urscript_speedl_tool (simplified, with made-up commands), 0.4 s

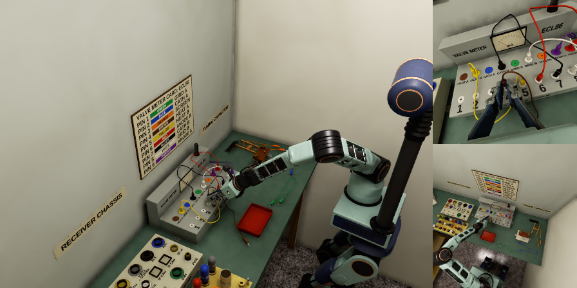R -25 1105 1203, -61 71 34, 48 -1 88, 11. Base. Camera 1226, 0 56 83, 100 0 0

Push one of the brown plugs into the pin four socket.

speedl(in_tool([-0.020, 0.001, 0.018, 0.02, 0.01, 0.02]), a=5)
rq_move(255)
set_base([0.000, 0.000, 0.000])
